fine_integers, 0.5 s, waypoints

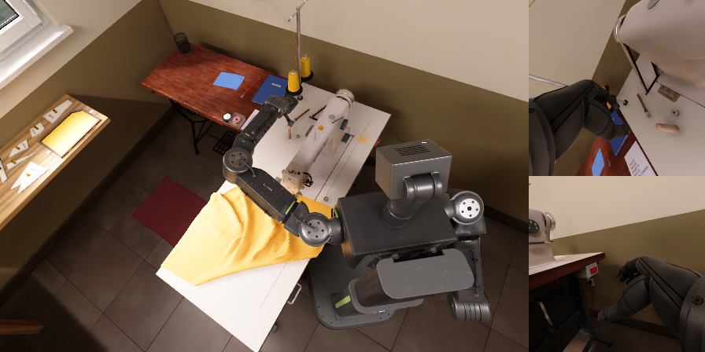R 251 -252 735, 70 48 -53, 70 -62 36, 64, tips 13 1 105, 17 78 105, 3 77 106, -11 78 102, -23 79 90. L 644 193 970, 29 12 -95, -63 77 -9, 20, tips 13 -17 104, 12 -62 105, 6 -36 63, -8 -34 55, -18 -33 50. Base. Camera -173 287 1945, 47 5 -88, -13 -98 -12
25142,-25195,73466,-23192,-13369,-14815,6398,1281,89,10483,1743,7754,10541,289,7739,10560,-1065,7822,10243,-2322,7892,9028,64367,19334,97000,-9589,26525,254,1958,1268,-1689,10417,1244,-6168,10536,568,-3646,6273,-830,-3378,5539,-1794,-3295,4988,0,0,0

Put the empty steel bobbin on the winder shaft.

25131,-25188,73471,-23182,-13365,-14818,6394,1256,128,10482,1740,7710,10540,291,7706,10561,-1063,7765,10243,-2296,7855,9032,65041,15824,80976,-8757,27088,1245,1993,1283,-1650,10413,1240,-6173,10534,565,-3646,6280,-837,-3426,5598,-1731,-3301,4994,2,0,-2
